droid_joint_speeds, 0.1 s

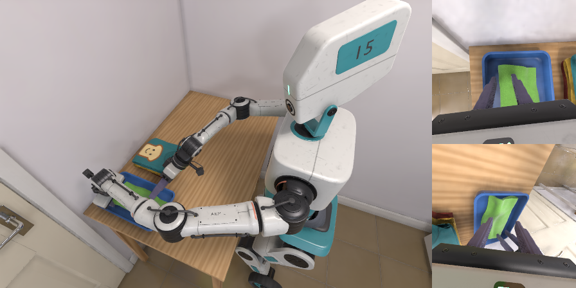R joints 81 -10 -86 70 58 -57 84, 529 255 888, 42 51 -75, -16 86 49, 60. L joints 85 33 -91 42 92 -63 -164, 708 341 822, 35 -9 -93, 12 -98 14, 40. Torso joints 298. Base. Camera 105 548 1662, 31 -60 -74, -90 -44 -1

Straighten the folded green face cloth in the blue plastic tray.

[0.00, 0.00, 0.00, 0.00, 0.00, 0.00, 0.00, 0.53, -0.08, -0.05, 0.02, -0.10, 0.00, 0.06, -0.05, 0.69, 0.000, 0.000, 0.000, 0.00]
